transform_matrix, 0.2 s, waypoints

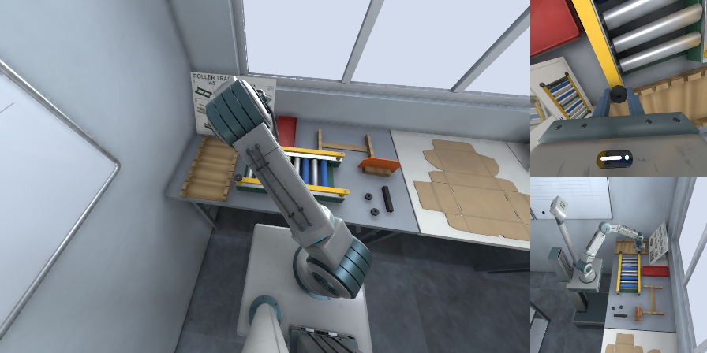R 544 323 112, 0 0 -100, -97 25 0, 29. Base. Camera -9 160 730, 52 7 -85, 14 -99 0
matrix: -0.253 -0.967 0.000 0.544 -0.967 0.253 0.000 0.323 0.000 0.000 -1.000 0.112; gripper: 0.029
base: 0.000 0.000 0.000

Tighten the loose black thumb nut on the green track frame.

matrix: -0.517 -0.856 0.000 0.544 -0.856 0.517 0.000 0.323 0.000 0.000 -1.000 0.112; gripper: 0.042
